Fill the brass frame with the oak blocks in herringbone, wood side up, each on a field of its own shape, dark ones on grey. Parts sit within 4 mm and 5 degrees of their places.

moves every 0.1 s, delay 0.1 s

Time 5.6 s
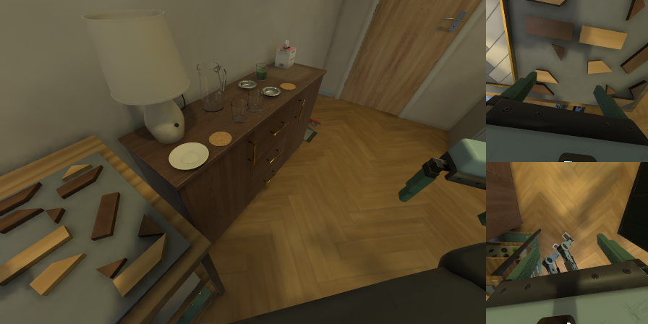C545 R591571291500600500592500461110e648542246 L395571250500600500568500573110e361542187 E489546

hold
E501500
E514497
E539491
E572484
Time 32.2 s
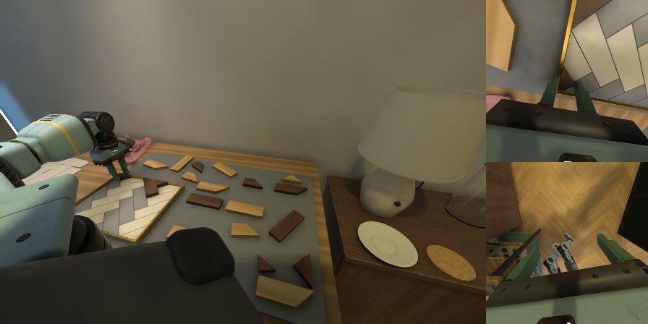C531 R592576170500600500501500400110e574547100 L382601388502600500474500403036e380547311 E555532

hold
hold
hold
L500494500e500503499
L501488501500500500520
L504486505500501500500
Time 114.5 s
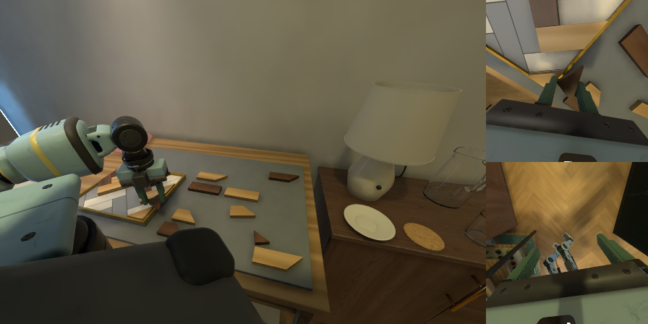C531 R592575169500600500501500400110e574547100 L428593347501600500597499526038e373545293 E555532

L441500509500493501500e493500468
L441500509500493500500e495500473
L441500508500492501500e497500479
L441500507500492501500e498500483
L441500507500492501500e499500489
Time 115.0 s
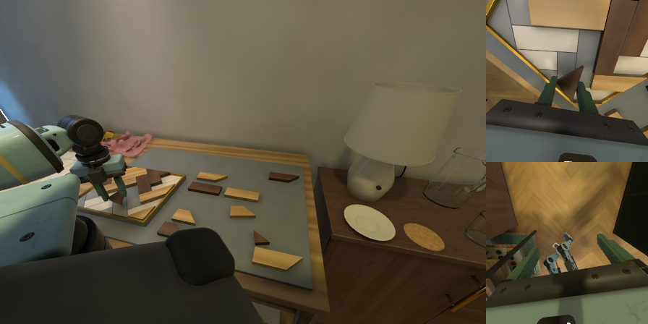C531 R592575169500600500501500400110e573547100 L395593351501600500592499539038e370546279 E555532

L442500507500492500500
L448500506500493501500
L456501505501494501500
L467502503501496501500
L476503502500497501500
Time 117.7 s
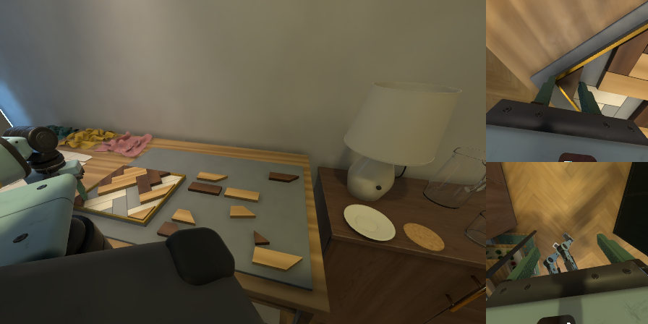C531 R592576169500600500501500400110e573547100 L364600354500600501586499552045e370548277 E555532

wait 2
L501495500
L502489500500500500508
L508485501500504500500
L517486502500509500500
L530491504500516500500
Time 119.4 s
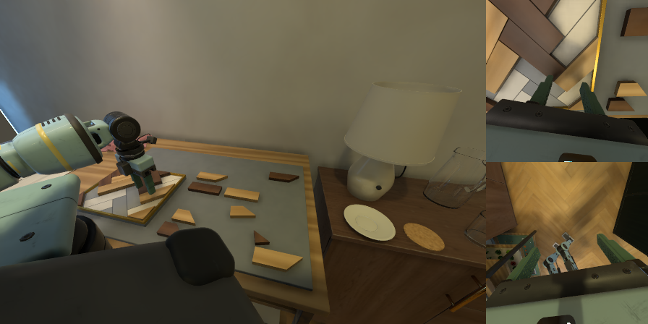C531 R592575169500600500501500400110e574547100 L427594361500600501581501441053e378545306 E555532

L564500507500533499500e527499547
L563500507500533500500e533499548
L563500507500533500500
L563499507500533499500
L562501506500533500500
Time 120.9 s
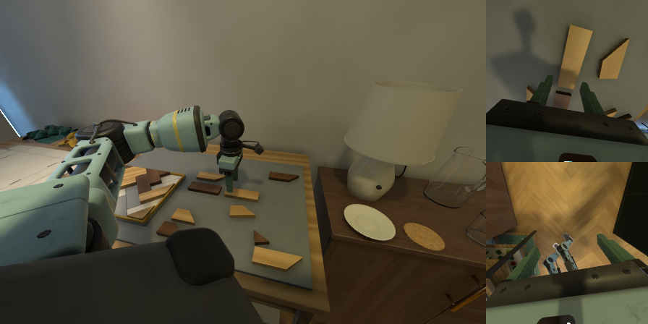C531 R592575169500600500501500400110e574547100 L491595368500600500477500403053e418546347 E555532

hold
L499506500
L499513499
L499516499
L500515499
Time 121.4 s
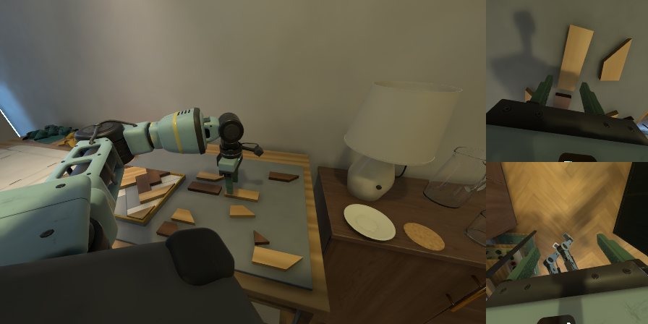C531 R592575169500600500501500400110e574547100 L491599368501600500476500403053e417546347 E555532

L500510499
L500505500
L500502500
hold
hold
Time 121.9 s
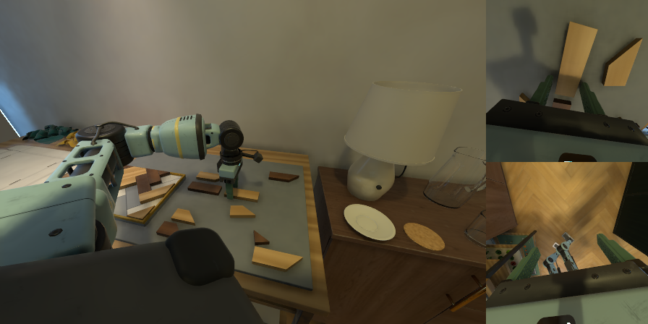C531 R592575169500600500501500400110e573547100 L491603368501600500477500403053e417547347 E555532

L500499500500500500460
L500499500500500500460
L500500500500500500460
L500500500500500500490
L500500500500500500490
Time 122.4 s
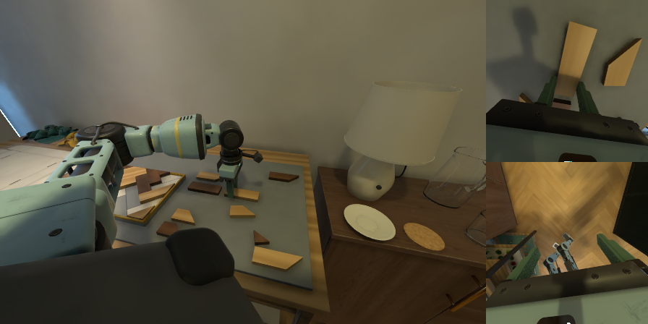C531 R592575169500600500501500400110e574547100 L491603368501600500477500403038e417547347 E555532

L500500500500500500490
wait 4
L500492500
L499484500
L492478499500499500500
L483478498500497500500
L471484497500494500500
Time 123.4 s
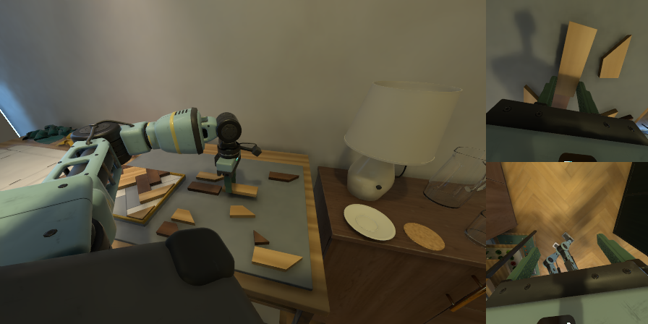C531 R592575169500600500501500400110e573547100 L487594367501600500478500402038e414545345 E555532

L459492496500491500500
L447497495499490500500e457499471
L440499494499489500500e453503463
L437500494500488500500
L436500494500487500500
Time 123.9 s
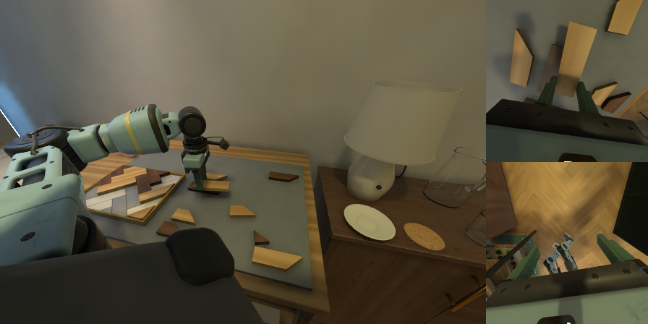C531 R592575169500600500501500400110e574547100 L459592364501600500498500400038e392545327 E555532

L436500494500487501500e465501454
L437499494500487501500e470504454
L436500494500488500500e475503454
L436500494500488500500e478500453
L437500493500487501500e483500457
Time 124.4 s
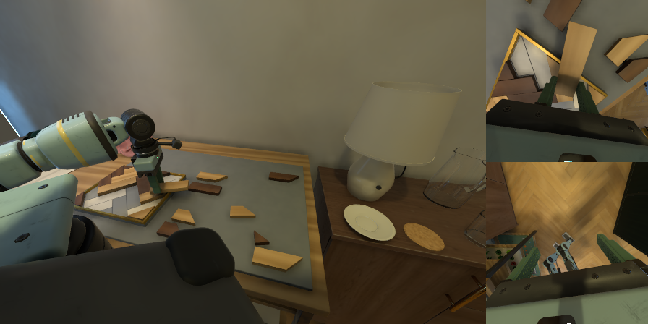C531 R592575169500600500501500400110e574547100 L424593361501600501522500402038e376546301 E555532

L436499493500487501500e487501460
L437500494500488500500e491501466
L437500494500488500500e493501468
L443500494500489501500e496500477
L452501495500490501500
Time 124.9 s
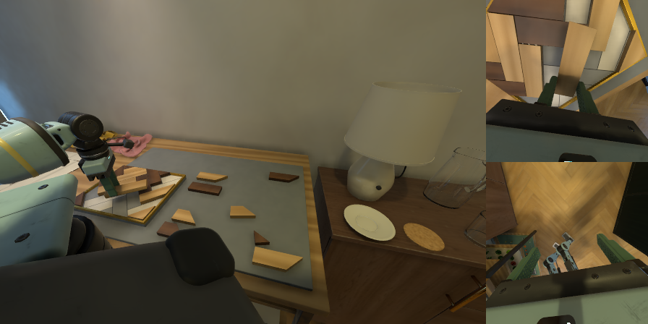C531 R592575169500600500501500400110e574547100 L391592357501600501544500410038e371547283 E555532

L464501497500493501500
L474502497500495501500
L483503498500496500500
L491503499
L497502500
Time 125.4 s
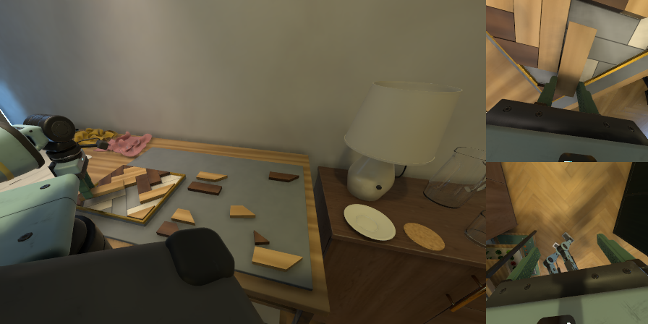C531 R592575169500600500501500400110e574547100 L377594356501600501552500415038e370546279 E555532

hold
L500500501
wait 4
L500501500
L499503500
L499505500500499500500
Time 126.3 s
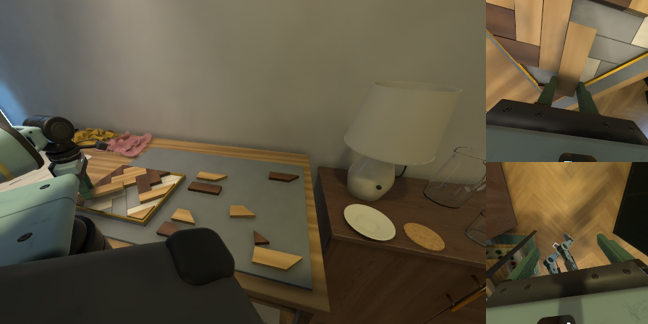C531 R592575169500600500501500400110e573547100 L377594356501600501552500414038e370546280 E555532

L500505500
L500505500
L500506500
L500506500
L500505500
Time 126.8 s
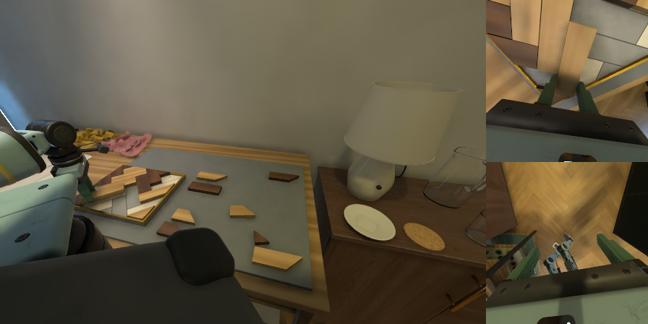C531 R592575169500600500501500400110e574547100 L377598356501600501553500415038e370548279 E555532

L499505499
L498505499
L498504499e500505500
hold
hold
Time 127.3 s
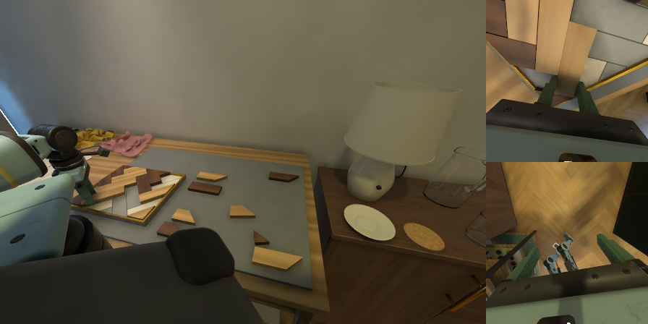C531 R592575169500600500501500400110e574547100 L376600356501600501553500415038e371550279 E555532

hold
hold
L500500500500500500510
L500500500500500500506
hold
hold
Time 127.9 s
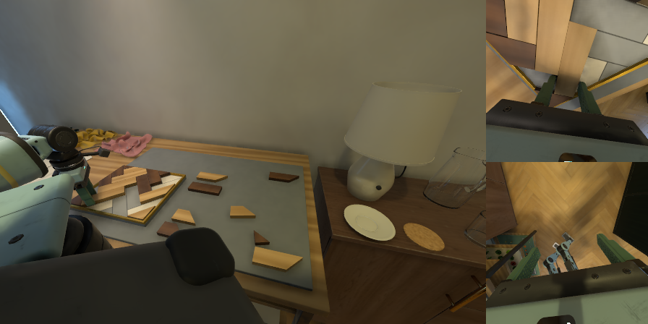C531 R592575169500600500501500400110e573547100 L376600356501600501553500415044e371550279 E555532

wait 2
L500494500
L501488500500499500504
L506486499500495500500
L513486498500489500500
L522491496500480500500
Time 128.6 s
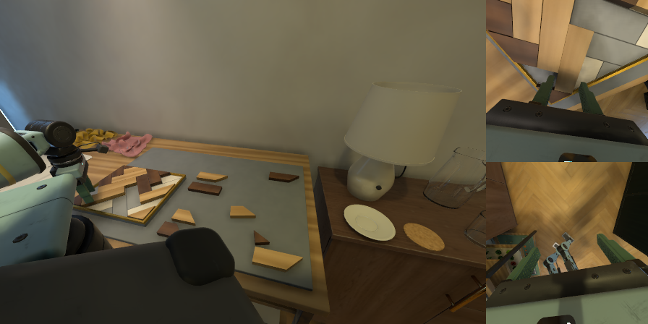C531 R592575169500600500501500400110e574547100 L378595355501600501557500418048e370547279 E555532

L530497495500473500500e500501500
L537500494500467500500e500503501
L541500493500463500500e501502506
L543500492500461500500e501500507
L544500492500460499500e502499511
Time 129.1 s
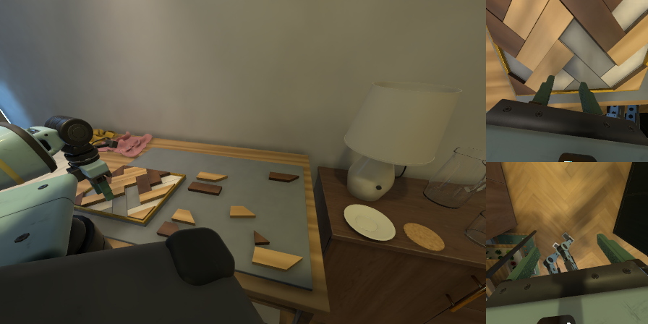C531 R592575169500600500501500400110e574547100 L397594352499600501593501463048e371547281 E555532

L543500493500460499500e502499514
L543500493500461499500e503499517
L544501492499461499500e504498520
L544501492499460500500e505498524
L543500493500460500500e505497524
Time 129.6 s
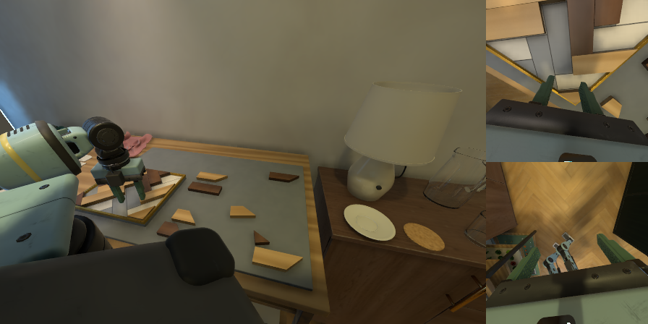C531 R592575169500600500501500400110e573547100 L421594348500600500594500535048e372546291 E555532

L543500493500461499500e508497527
L543500492500461499500e510497529
L539500492500464499500e512496529
L535501494500468499500e511498527
L528502496500474499500e512500524
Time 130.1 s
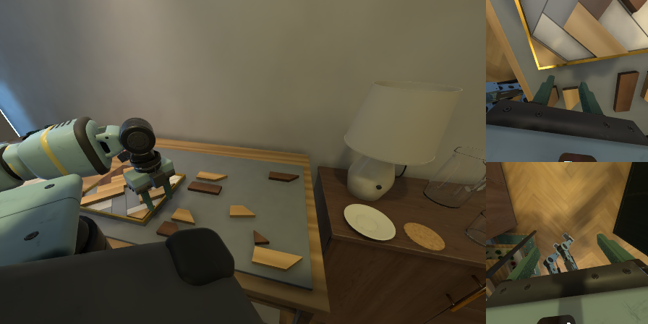C531 R592575169500600500501500400110e573546100 L443594344500600500549500587048e378544306 E555532

L521504496500481500500
L513504497500488500500
L507503499500493500500
L503502499
L501501500500499499500
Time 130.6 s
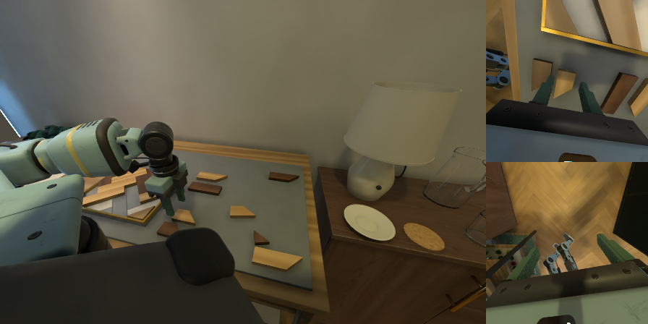C531 R592575169500600500501500400110e573547100 L451596342500600500524500597048e381544312 E555532

hold
hold
hold
L499503500500500501500
L499506501
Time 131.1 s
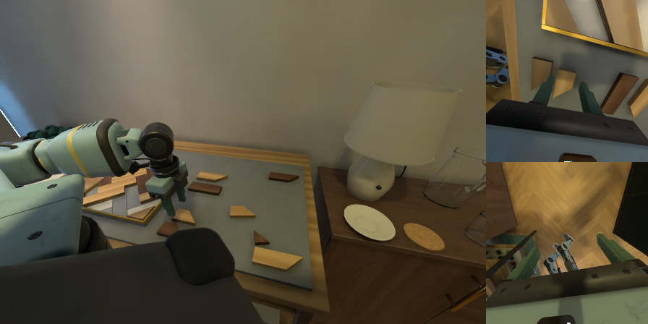C531 R592575169500600500501500400110e573547100 L451596342501600500524500597048e381544312 E555532

L499508501501500501500
L499509501
L500512500
L500513500
L500509500
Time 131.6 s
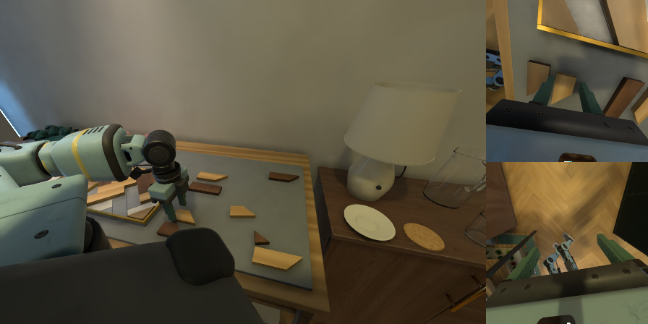C531 R592575169500600500501500400110e573547100 L451602343500600501524499597048e381543312 E555532

L500504501
hold
L500501500
L500500500500500500460
L500500500500500500460
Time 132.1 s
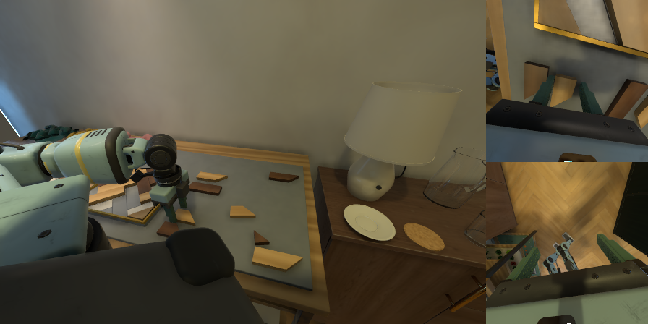C531 R592575169500600500501500400110e573547100 L451603343500600501524499597046e381543312 E555532

L500500500500500500460
L500500500500500500490
L500500500500500500490
L500500500500500500490
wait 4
L500492499e498504498
L499484500e500504499
L495478501500505500500e498502496
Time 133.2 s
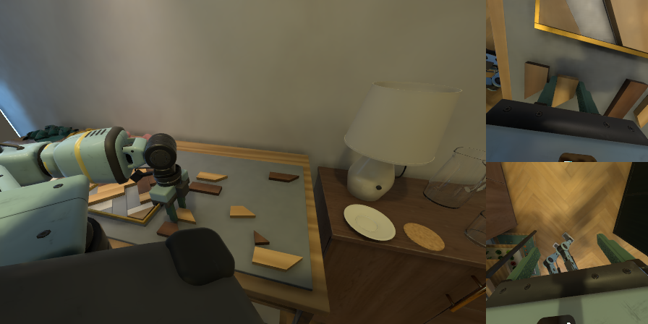C531 R592575169500600500501500400110e573547100 L451600343500600501524499597038e380544312 E555532

L490478502499512500500
L483484503500520500500
L476491504500527500500e491501480
L469497505500534500500e490503475
L465499506500539500500e489504472
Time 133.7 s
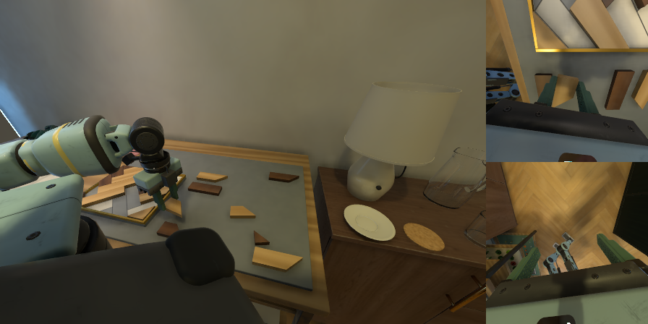C531 R592575169500600500501500400110e573547100 L442592344500600501556499583038e376544303 E555532

L463500506500541501500e490505473
L464500506500541501500e492506476
L464500506500541500500e494503477
L464500506500542500500e494502477
L464500506500542501500e495503480
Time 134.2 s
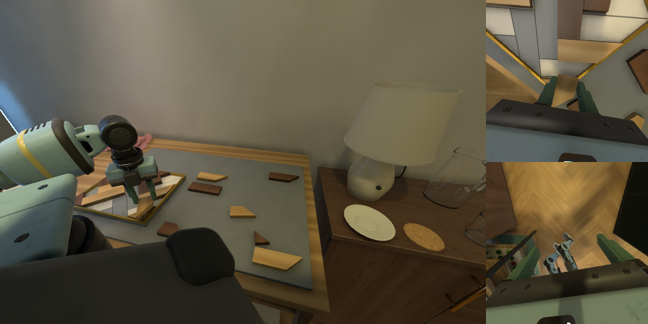C531 R592575169500600500501500400110e573547100 L422592348501600500598499521038e372547289 E555532

L464500506500541501500e497503484
L464500506500542500500e497503484
L463500507500543500500e498502488
L465500506501541500500e499501491
L470501505500536500500e499501492
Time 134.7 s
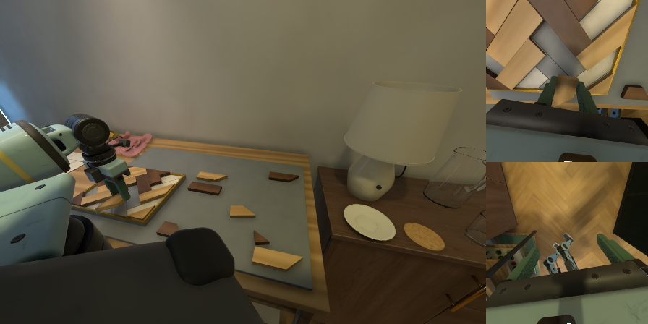C531 R592575169500600500501500400110e573547100 L403593351501600500584499446038e371549281 E555532

L476502504500529501500e499500494
L481502503500522501500e500500498
L488503502500514500500
L493503501500509500500
L497502501
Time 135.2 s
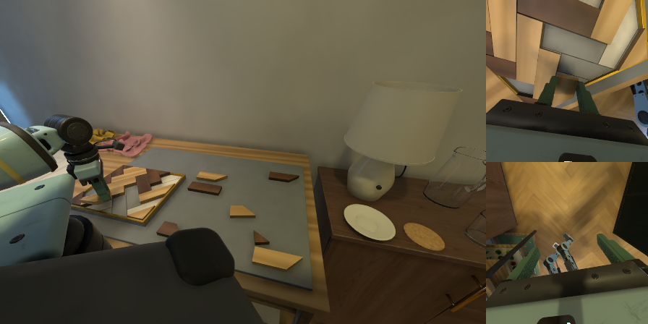C531 R592575169500600500501500400110e574547100 L392593352501600500555499416038e370548280 E555532

L499501500501502500500
L500500500
L500500500500500500500
hold
hold
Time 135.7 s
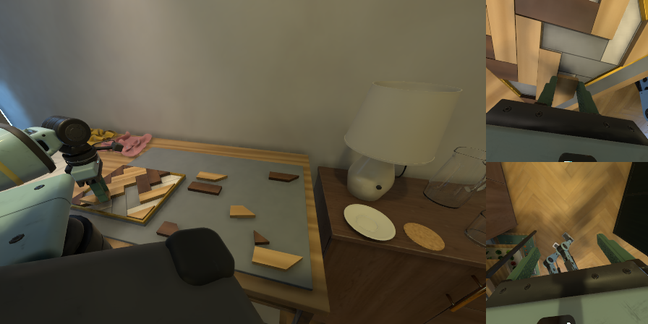C531 R592575169500600500501500400110e574547100 L392594353501600501552500415038e370549279 E555532

hold
L500502500
L499505500
L499509500
L499511500
L498509500500501500500
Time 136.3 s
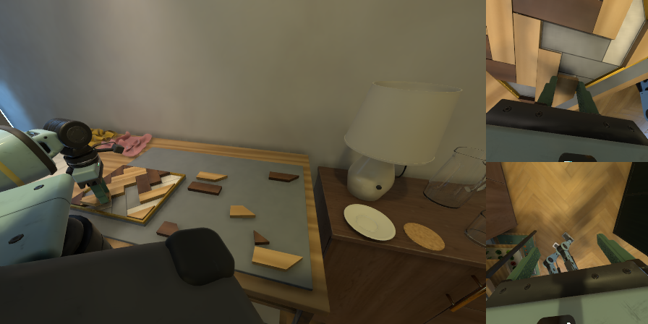C531 R592575169500600500501500400110e574547100 L391597353501600500552500415038e370549279 E555532

L496504499
L497501499
hold
hold
L500500500500500500510
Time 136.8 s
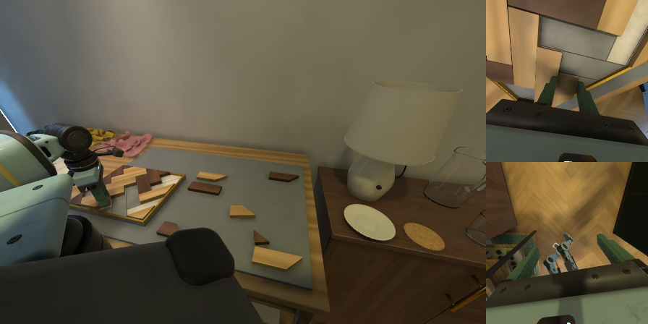C531 R592575169500600500501500400110e574547100 L390598353501600501551500414038e370550278 E555532

L500500500500500500506
hold
hold
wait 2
L508491502500501500509
L517483504500502500500e501496511
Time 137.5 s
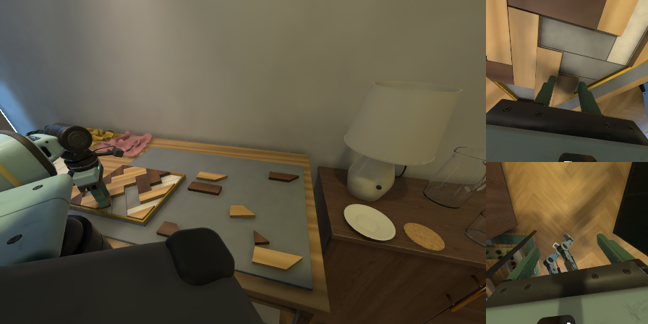C531 R592575169500600500501500400110e574547100 L392597353501600501551500414052e371549279 E555532

L529487507500504500500e502498517
L540496511500506500500e504499525
L551500513500507500500e507499534
L558500515500508500500e510499541
L561500516500509500500e514498546
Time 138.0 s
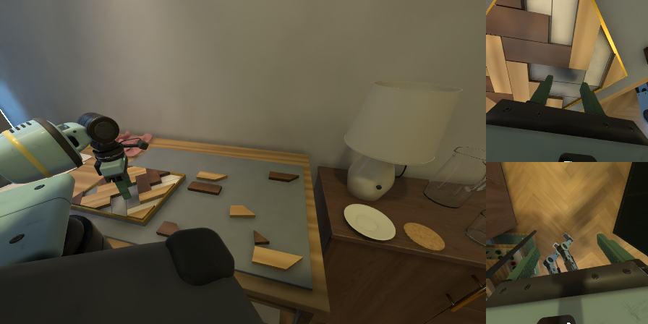C531 R592575169500600500501500400110e574547100 L415594359501600500541500409053e373548295 E555532

L561500515500509500500e519497549
L561500514500509500500e522497548
L561500515500509500500e527497549
L561501515500509500500e531498548
L562500516500509500500e537497548
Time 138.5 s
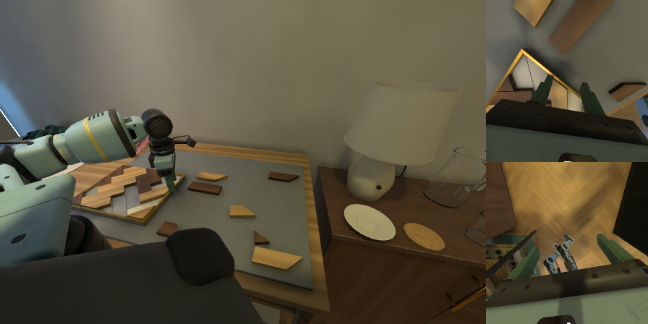C531 R592575169500600500501500400110e574547100 L447594367500600500525500403053e387547321 E555532

L562500516500509500500e540498545
L562500515500509500500
L561500515501509499500
L561501515501509499500
L561500515501509500500
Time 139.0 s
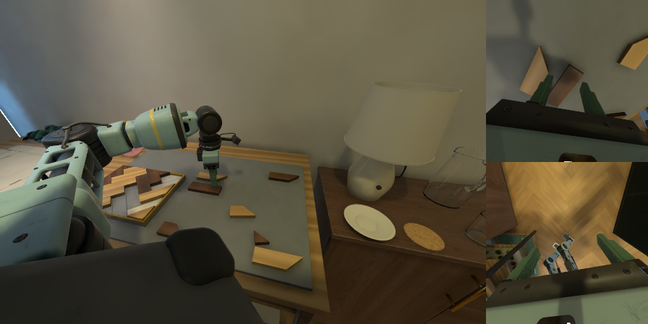C531 R592575169500600500501500400110e574547100 L481594376500600500508500400053e412545344 E555532

L561500515500509500500
L561500514500509500500
L561501514501509500500e559496516
L560500515501509500500
L558499515501509500500
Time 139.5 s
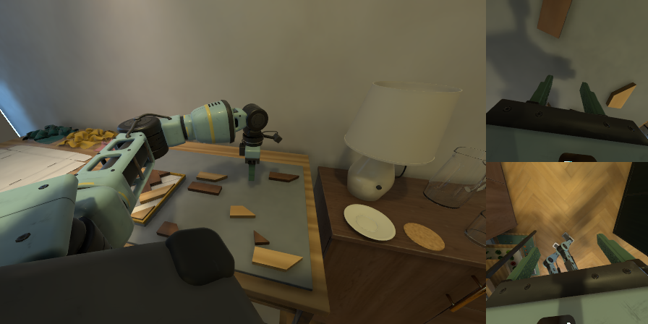C531 R592575169500600500501500400110e574547100 L514594384499600500491500400053e444544354 E555532

L553500513501508500500
L545501512501507499500
L534502509501505499500
L525504507501504500500
L515504505
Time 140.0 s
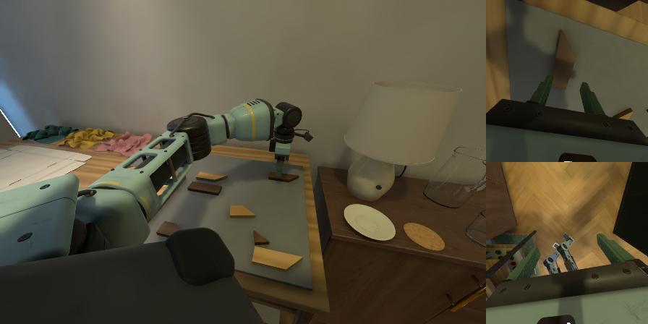C531 R592575169500600500501500400110e574547100 L537595390499600501479500402053e470544353 E555532

L509503503500501500500
L503502502
L501501501
hold
hold
L500500500
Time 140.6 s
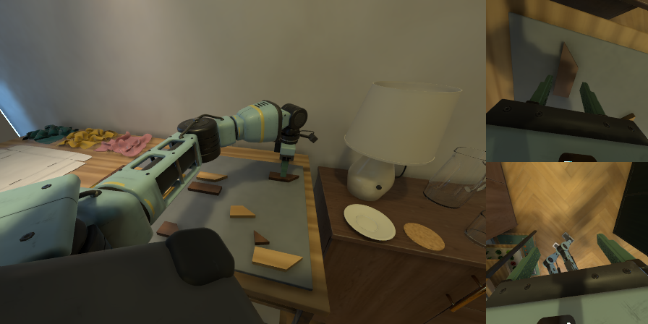C531 R592575169500600500501500400110e574547100 L539596391499600501478500402053e473545353 E555532

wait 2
L500507501500501499500
L500514502499502499500
L500517502e500504499
L501515502
L500510501
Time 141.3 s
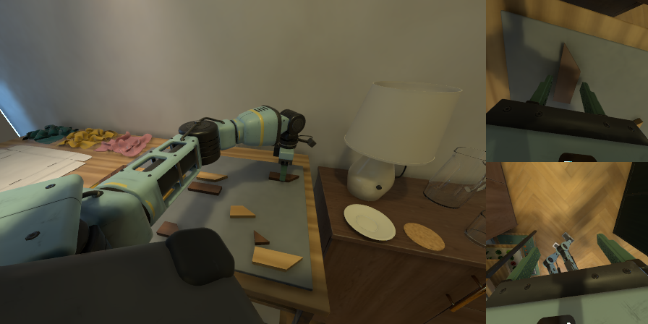C531 R592575169500600500501500400110e574547100 L540602391500600500477500403053e473547353 E555532

L500506500
hold
hold
L500500500500500499460
L500500500500500499460
